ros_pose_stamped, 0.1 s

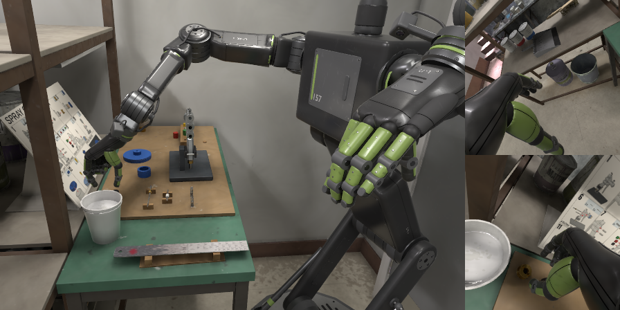R 621 -199 96, -4 7 -100, 91 -42 -7, 26, tips 15 18 124, 15 75 125, 6 43 74, -10 40 66, -22 39 60. L 334 386 351, 0 0 -100, -100 0 0, 96, tips 15 12 123, 21 -106 124, 4 -106 125, -13 -107 122, -28 -104 102. Base. Camera 637 653 534, -37 -84 -40, -92 39 4
right_pose: {position: {x: 0.6210, y: -0.1988, z: 0.0960}, orientation: {x: -0.842, y: -0.538, z: -0.002, w: 0.041}}
right_gripper: {position: 0.0263}
right_thumb: {thumb_x: 0.0148, thumb_y: 0.0182, thumb_z: 0.1242}
right_index: {index_x: 0.0148, index_y: 0.0755, index_z: 0.1249}
right_middle: {middle_x: 0.0063, middle_y: 0.0435, middle_z: 0.0741}
right_ring: {ring_x: -0.0099, ring_y: 0.0400, ring_z: 0.0663}
right_little: {little_x: -0.0215, little_y: 0.0391, little_z: 0.0596}
left_pose: {position: {x: 0.3339, y: 0.3862, z: 0.3513}, orientation: {x: 0.707, y: -0.707, z: 0.000, w: 0.001}}
left_gripper: {position: 0.0960}
left_thumb: {thumb_x: 0.0150, thumb_y: 0.0120, thumb_z: 0.1231}
left_index: {index_x: 0.0211, index_y: -0.1056, index_z: 0.1242}
left_middle: {middle_x: 0.0039, middle_y: -0.1062, middle_z: 0.1253}
left_ring: {ring_x: -0.0126, ring_y: -0.1069, ring_z: 0.1215}
left_little: {little_x: -0.0281, little_y: -0.1044, little_z: 0.1022}
base: {forward: 0.0000, left: 0.0000, turn_left: 0.000}

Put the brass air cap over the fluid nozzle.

right_pose: {position: {x: 0.6204, y: -0.1996, z: 0.0982}, orientation: {x: -0.771, y: -0.636, z: -0.001, w: 0.028}}
right_thumb: {thumb_x: 0.0145, thumb_y: 0.0179, thumb_z: 0.1240}
right_index: {index_x: 0.0147, index_y: 0.0756, index_z: 0.1249}
right_middle: {middle_x: 0.0055, middle_y: 0.0435, middle_z: 0.0743}
right_ring: {ring_x: -0.0099, ring_y: 0.0400, ring_z: 0.0664}
right_little: {little_x: -0.0214, little_y: 0.0392, little_z: 0.0596}
left_pose: {position: {x: 0.3340, y: 0.3864, z: 0.3513}, orientation: {x: 0.707, y: -0.707, z: 0.000, w: 0.001}}
base: {forward: -0.0001, left: -0.0001, turn_left: 0.000}
